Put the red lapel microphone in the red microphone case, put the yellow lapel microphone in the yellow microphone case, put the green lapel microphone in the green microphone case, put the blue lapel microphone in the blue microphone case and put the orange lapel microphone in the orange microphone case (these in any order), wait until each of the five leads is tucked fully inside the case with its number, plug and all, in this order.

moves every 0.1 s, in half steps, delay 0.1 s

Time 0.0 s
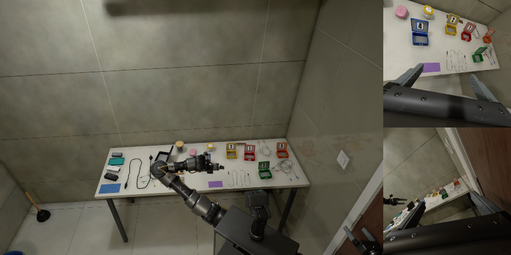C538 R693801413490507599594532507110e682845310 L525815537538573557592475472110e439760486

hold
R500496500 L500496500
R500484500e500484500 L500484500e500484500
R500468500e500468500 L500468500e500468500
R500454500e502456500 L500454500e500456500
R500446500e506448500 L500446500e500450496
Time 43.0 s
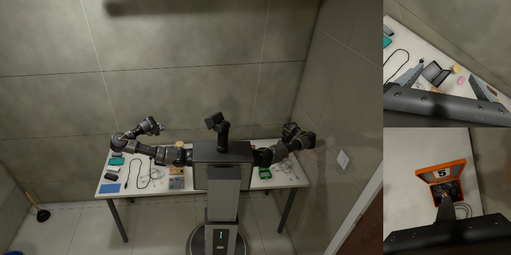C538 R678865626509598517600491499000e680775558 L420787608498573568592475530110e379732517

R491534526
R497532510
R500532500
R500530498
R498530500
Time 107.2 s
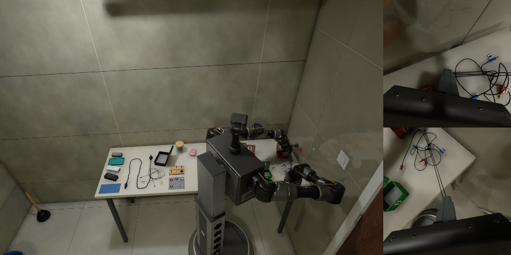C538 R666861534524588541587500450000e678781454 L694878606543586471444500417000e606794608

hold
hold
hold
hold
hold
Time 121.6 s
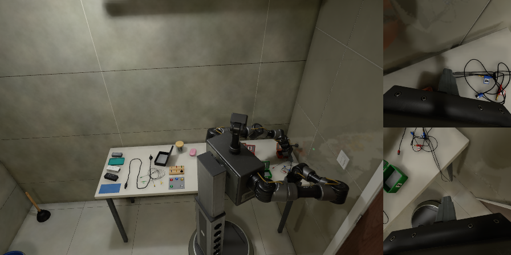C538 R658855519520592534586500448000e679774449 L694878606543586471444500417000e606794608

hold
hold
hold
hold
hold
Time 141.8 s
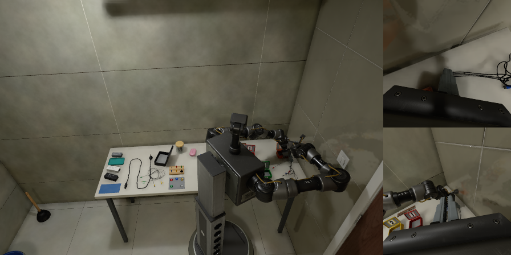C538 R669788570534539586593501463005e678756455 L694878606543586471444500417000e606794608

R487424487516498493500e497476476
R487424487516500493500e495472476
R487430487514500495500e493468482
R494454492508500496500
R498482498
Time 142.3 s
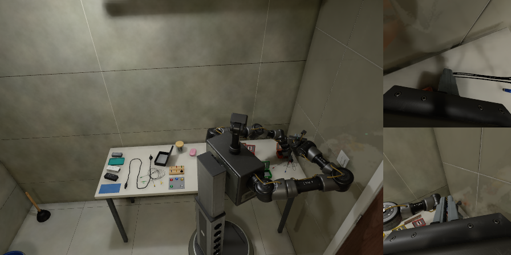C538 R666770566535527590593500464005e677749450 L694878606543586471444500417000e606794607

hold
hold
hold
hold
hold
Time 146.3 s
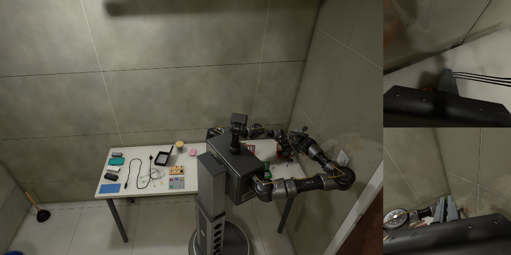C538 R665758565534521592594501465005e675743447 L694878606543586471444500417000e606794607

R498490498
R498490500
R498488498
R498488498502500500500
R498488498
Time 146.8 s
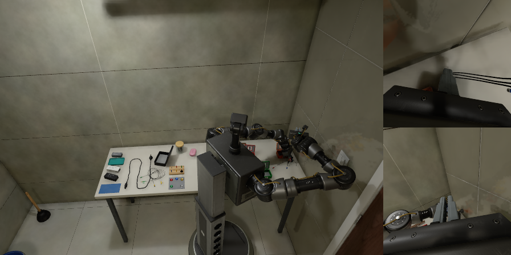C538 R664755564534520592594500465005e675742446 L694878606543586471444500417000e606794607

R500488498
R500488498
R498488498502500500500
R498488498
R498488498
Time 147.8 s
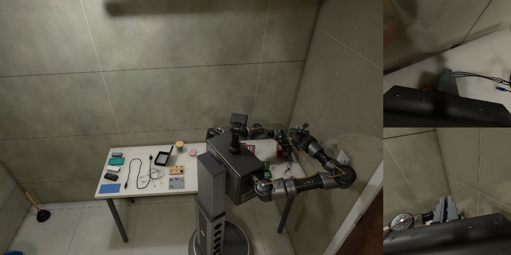C538 R663749563534517592594500465005e673738445 L694878606543586471444500417000e606794607

R498488498e496488494
R498488498502500500500e494486494
R498488498e496490494
R498490498
R498488498
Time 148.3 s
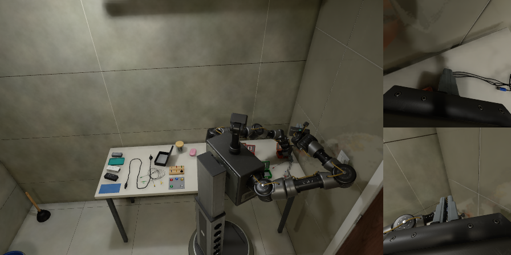C538 R663746562534516592594500465005e672736444 L694878606543586471444500417000e606794608

R498488498502500500500
R498488498
R500488498
R500488498
R498488498502500498500
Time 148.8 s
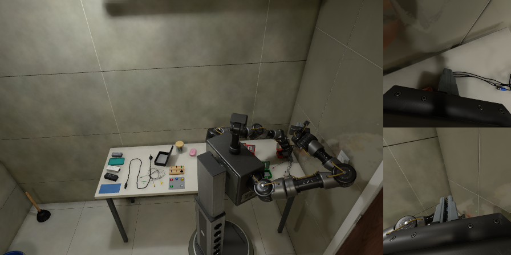C538 R662743562534515593594501465005e671734443 L694878606543586471444500417000e606794608

R498488498
R498488498
R498488500
R498488500
R498488498502500500500
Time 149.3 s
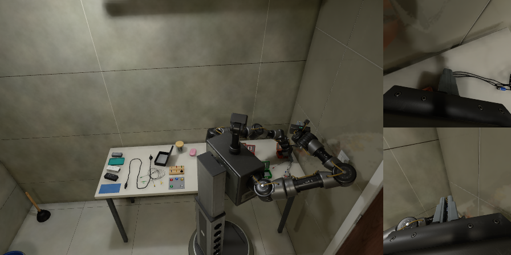C538 R662740561534514593594500465005e671732443 L694878606543586471444500417000e606794608

R498492498
R500496498
hold
hold
hold
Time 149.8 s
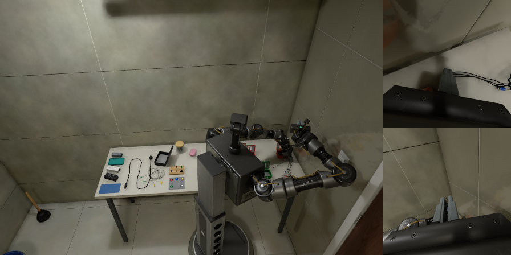C538 R661739561534513593594500465005e670732443 L694878606543586471444500417000e606794608

hold
hold
hold
hold
hold
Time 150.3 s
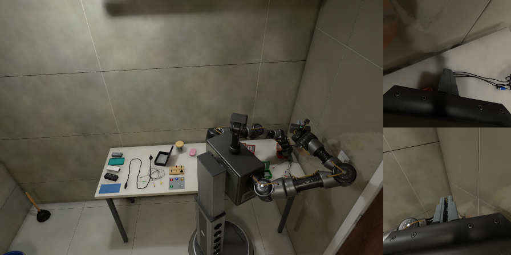C538 R661739561535513593594500465005e670732443 L694878606543586471444500417000e606794608

hold
hold
hold
hold
hold
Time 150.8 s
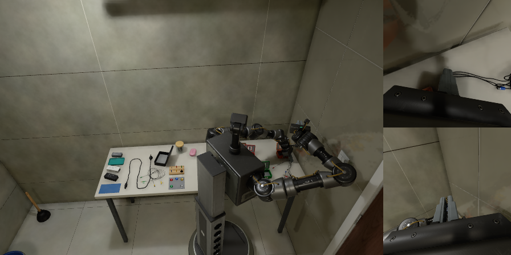C538 R661739561535513593594500465005e670732443 L694878606543586471444500417000e606794608

hold
hold
hold
hold
hold
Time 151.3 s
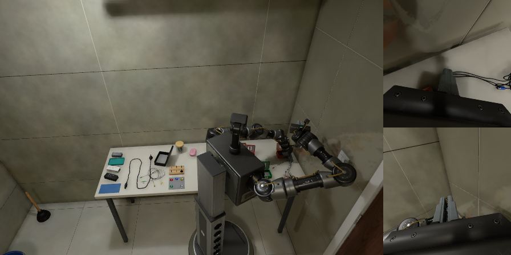C538 R661739561535513593594500465005e670732443 L694878606543586471444500417000e606794608

hold
hold
hold
hold
hold
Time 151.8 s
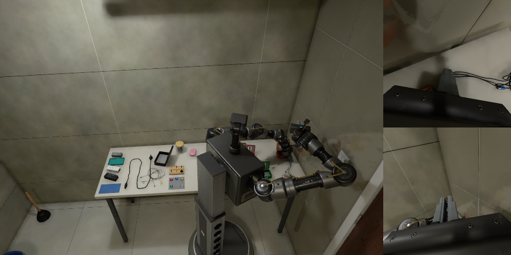C538 R661739561535513593594500465005e670732443 L694878606543586471444500417000e606794608

hold
hold
hold
hold
hold
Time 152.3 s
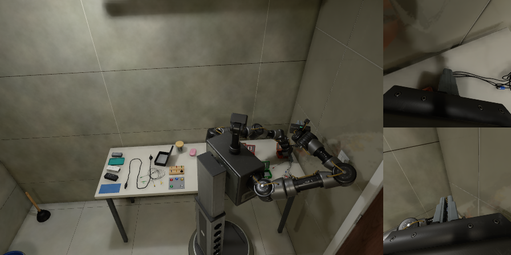C538 R661739561535513593594500465005e670732443 L694878606543586471444500417000e606794608

hold
hold
hold
hold
hold
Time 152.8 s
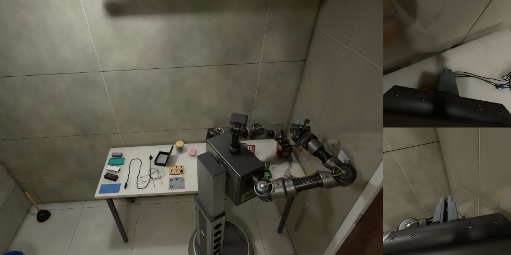C538 R661739561535513593594500465005e670732443 L694878606543586471444500417000e606794608

hold
hold
hold
hold
hold
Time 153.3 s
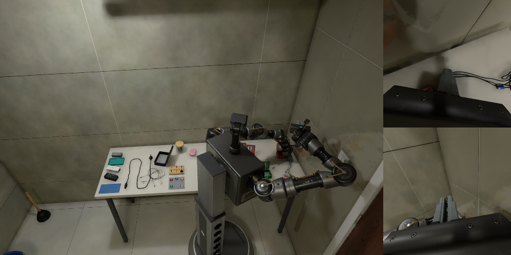C538 R661739561535513593594500465005e670732443 L694878606543586471444500417000e606794608

hold
hold
hold
hold
hold
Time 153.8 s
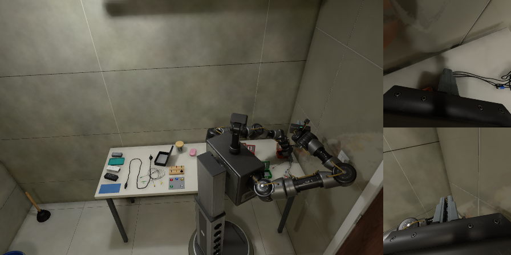C538 R661739561535513593594500465005e670732443 L694878606543586471444500417000e606794608

hold
hold
R496470496502500498500
R490440493504500498500
R485424489506500498500
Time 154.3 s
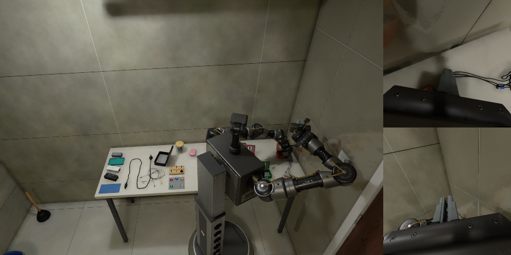C538 R661733560535512593594500465005e669729442 L694878606543586471444500417000e606794608

R485424487506500498500
R487424487506500498500e479464481
R489424487508500498500e477466481
R487426487508500498500e479470483
R487426487508500498500e479472487
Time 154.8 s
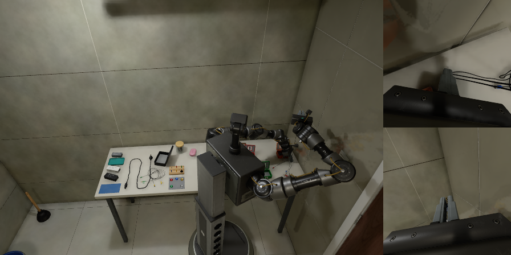C538 R657713556535505594594500465006e663720438 L694878606543586471444500417000e606794608

R487424487506498498500
R487424487506498498500
R487424485506500498500
R487430487506500498500
R492456492504500498500
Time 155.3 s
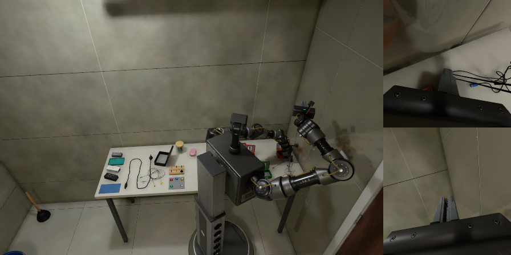C538 R654694553534500594594500466005e658713436 L694878606543586471444500417000e606794608

R498484498
hold
hold
hold
hold
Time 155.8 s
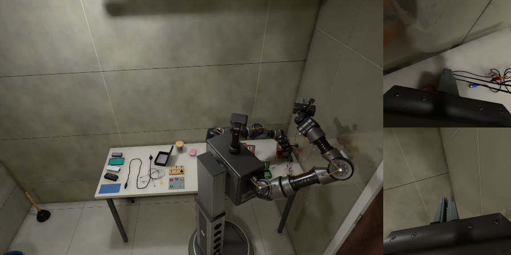C538 R653692552534499594594500466005e657712436 L694878606543586471444500417000e606794608

hold
hold
hold
hold
hold
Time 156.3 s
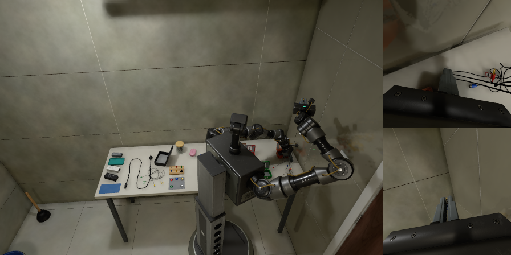C538 R653692552534499594594500466005e657712436 L694878606543586471444500417000e606794608

hold
hold
hold
hold
hold
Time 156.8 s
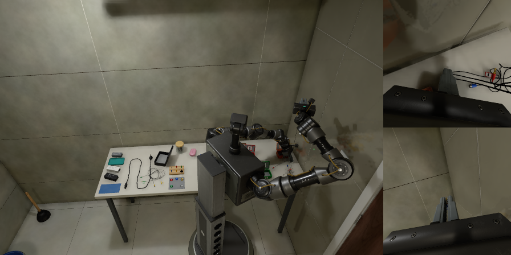C538 R654692552534499594594500466005e657712436 L694878606543586471444500417000e606794608

hold
hold
hold
hold
hold
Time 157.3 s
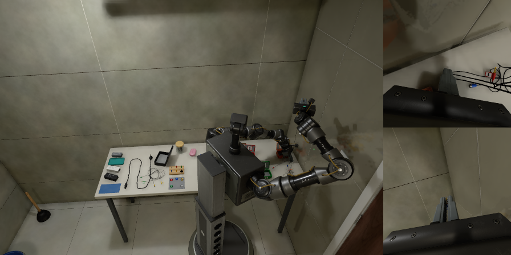C538 R653692552534499594594500466005e657712436 L694878606543586471444500417000e606794608

hold
hold
hold
hold
hold
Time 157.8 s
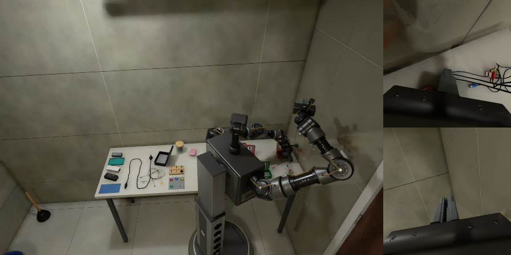C538 R653692552534499594594500466005e657712436 L694878606543586471444500417000e606794608

hold
hold
hold
hold
hold
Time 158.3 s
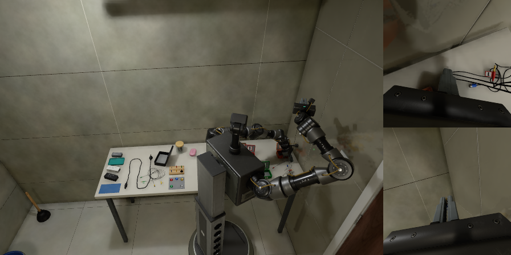C538 R653692552534499594594500466005e657712436 L694878606543586471444500417000e606794608

hold
hold
hold
hold
hold
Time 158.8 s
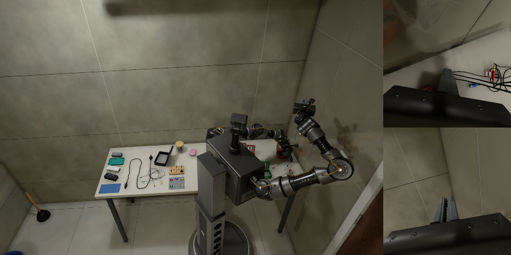C538 R653692552534499594594500466005e657712436 L694878606543586471444500417000e606794608

hold
hold
hold
hold
hold
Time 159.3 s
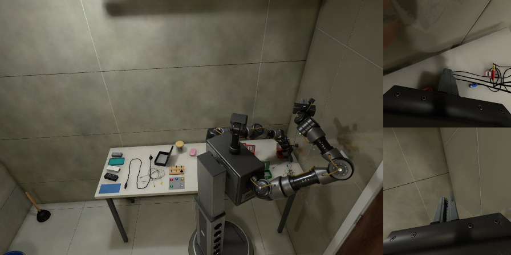C538 R653692552534499594594500466005e657712436 L694878606543586471444500417000e606794608

hold
hold
hold
hold
hold
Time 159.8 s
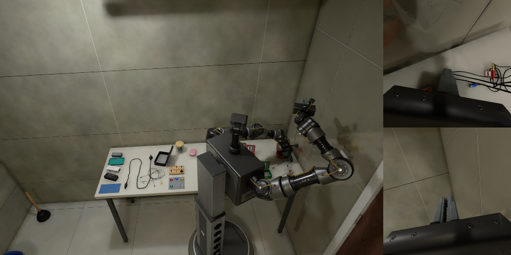C538 R653692552534499594594500466005e657712436 L694878606543586471444500417000e606794608

hold
hold
hold
hold
hold
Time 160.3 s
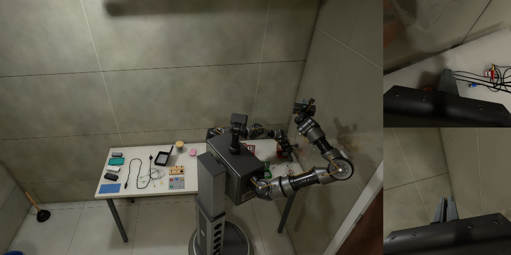C538 R653692552534499594594500466005e657712436 L694878606543586471444500417000e606794608

hold
R496470494504500500500
R489440487506500498500
R485424485506500498500
R485424485506500498500e476472493
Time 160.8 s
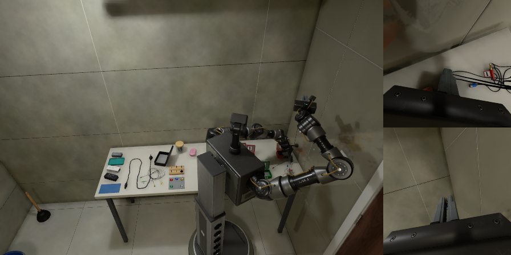C538 R652682550534496594594500466005e655709435 L694878606543586471444500417000e606794608

R487424487508500498500e476474495
R489424487508498498500e476476497
R489426487508498498500
R487426487508500498500
R487426487508500498500
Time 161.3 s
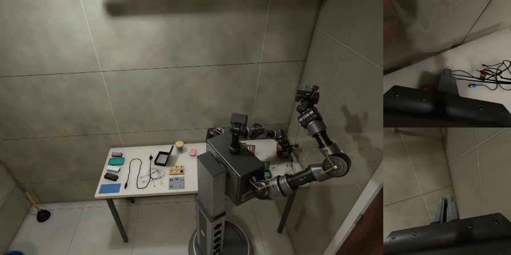C538 R649662547533489594594500467005e648703435 L694878606543586471444500417000e606794608

R487424487508500498500
R487426487508500496500
R487430487508500498500
R494456492506500498500
R498484498
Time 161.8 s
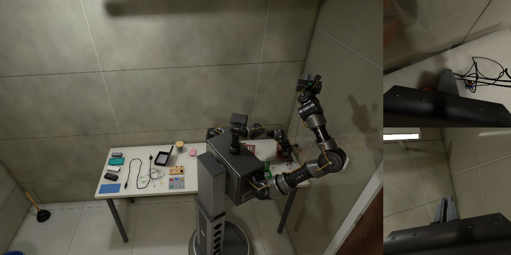C538 R645645543532483593594500467005e643697437 L694878606543586471444500417000e606794608

hold
hold
hold
hold
hold
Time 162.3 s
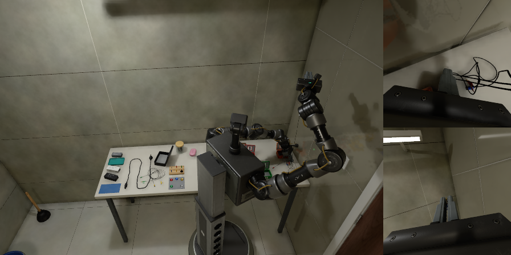C538 R645645543532482593594500467005e643697437 L694878606543586471444500417000e606794608

hold
hold
hold
hold
hold
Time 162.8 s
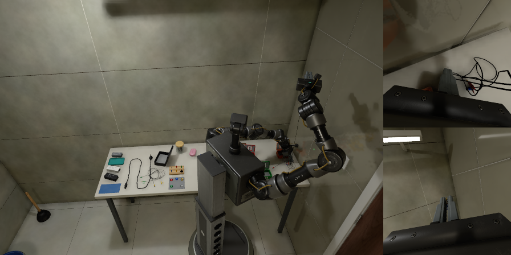C538 R646645543532482593594500467005e643697437 L694878606543586471444500417000e606794608

hold
hold
hold
hold
hold
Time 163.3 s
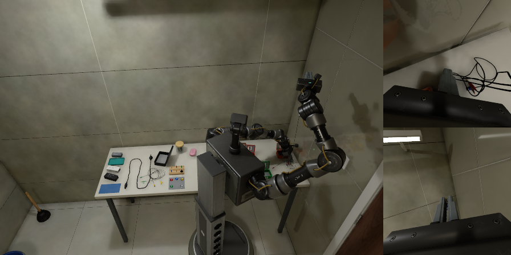C538 R646645543532482593594500467005e643697437 L694878606543586471444500417000e606794608

hold
hold
hold
hold
hold
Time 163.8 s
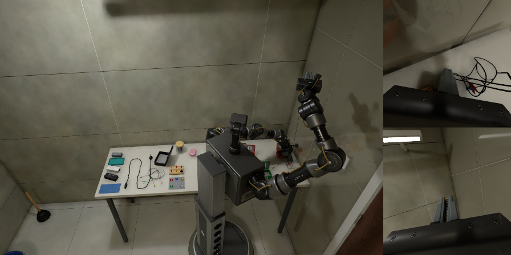C538 R646645543532482593594500467005e643697437 L694878606543586471444500417000e606794608

hold
hold
hold
hold
hold
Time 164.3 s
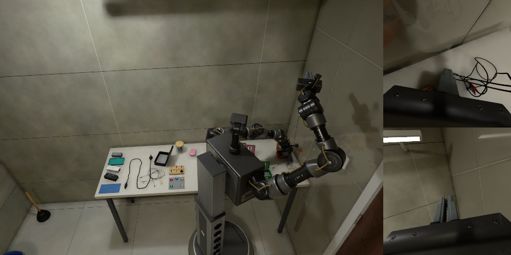C538 R646645543532482593594500467005e643697437 L694878606543586471444500417000e606794608

hold
hold
hold
hold
hold
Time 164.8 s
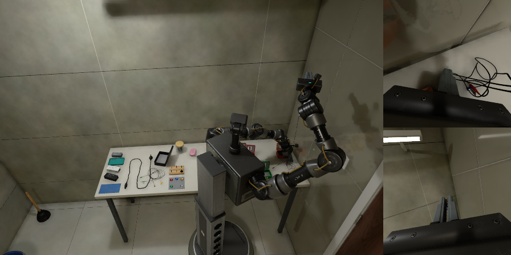C538 R646645543532482593594500467005e643697437 L694878606543586471444500417000e606794608

hold
hold
hold
hold
hold
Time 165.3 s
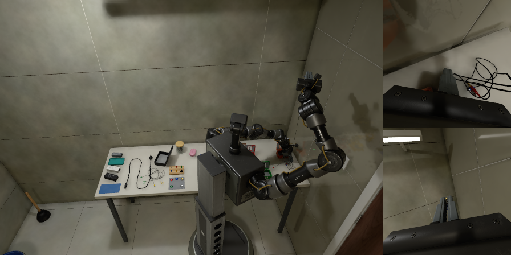C538 R646645543532482593594500467005e643697437 L694878606543586471444500417000e606794608

hold
hold
hold
hold
hold
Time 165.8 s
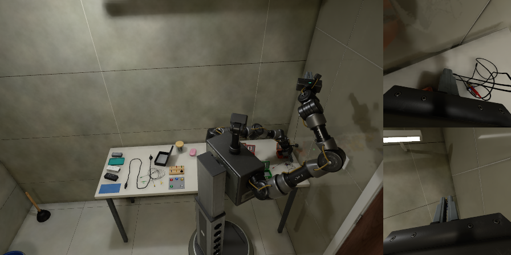C538 R646645543532482593594500467005e643697437 L694878606543586471444500417000e606794608

hold
hold
hold
hold
hold
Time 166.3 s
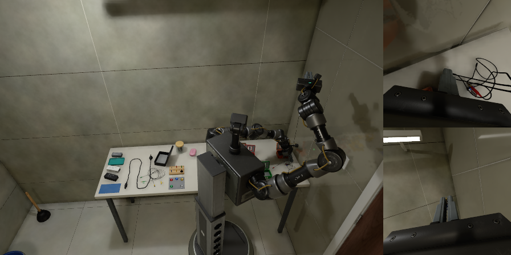C538 R646645543532482593594500467005e643697437 L694878606543586471444500417000e606794608

hold
hold
hold
hold
hold
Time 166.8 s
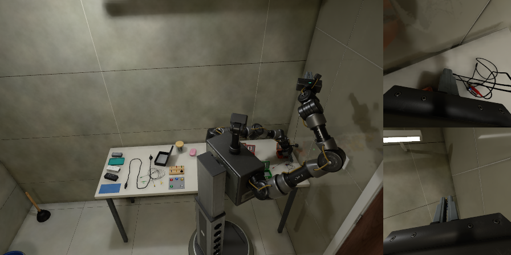C538 R646645543532482593594500467005e643697437 L694878606543586471444500417000e606794608

hold
hold
hold
R498476500504500500500
R496450498510500498500
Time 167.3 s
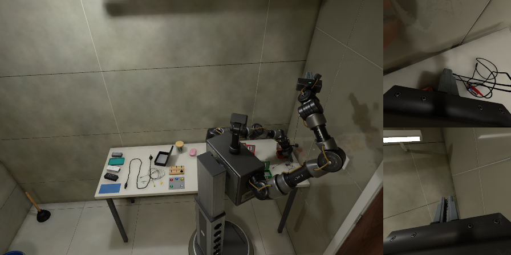C538 R646643543532481593594500467005e642697437 L694878606543586471444500417000e606794608

R494432498514500495500
R494424498518500493500
R494420496518500493500
R494418496520500493500
R492418496520500493500
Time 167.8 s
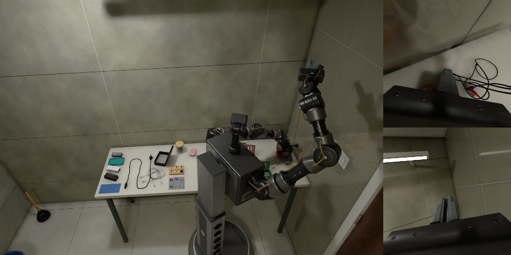C538 R644624542531467589595500467005e638693443 L694878606543586471444500417000e606794608

R492420496518502495500
R494430498516502495500
R494446498514500495500
R500470498
hold
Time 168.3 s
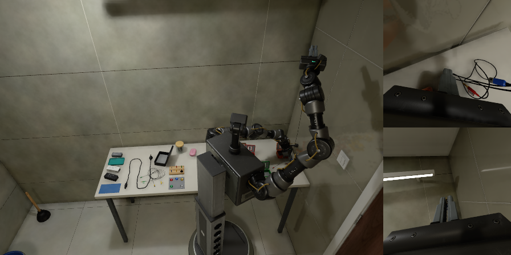C538 R642608542530455584594500467005e633689448 L694878606543586471444500417000e606794608

hold
hold
R500500502
hold
hold
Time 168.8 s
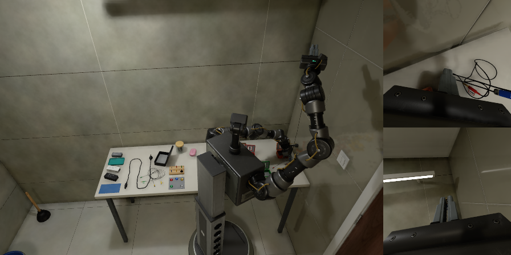C538 R642608542530455584594500467005e633689448 L694878606543586471444500417000e606794608

R500496500502500500500
R500490500
R498488500502502498500
R498486500504502498500
R498488502
